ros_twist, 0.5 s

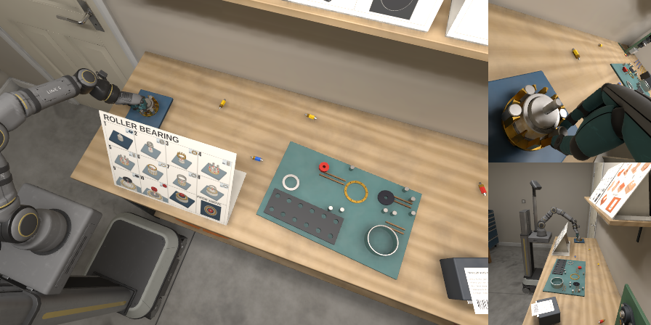R 557 -96 936, 0 -2 -100, 33 -94 2, 4, tips 13 27 104, 13 50 106, 6 38 55. Base. Camera 164 -697 1871, 32 18 -93, 35 -93 -5

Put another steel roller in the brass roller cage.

twist: {linear: {x: 0.001, y: -0.005, z: 0.070}, angular: {x: 0.02, y: -0.04, z: 0.03}}
gripper: {position: 0.011}
thumb: {thumb_x: -0.001, thumb_y: -0.016, thumb_z: 0.001}
index: {index_x: -0.003, index_y: 0.018, index_z: 0.002}
middle: {middle_x: 0.000, middle_y: -0.001, middle_z: 0.002}
cmd_vel: {linear: {x: 0.000, y: 0.000}, angular: {z: 0.000}}
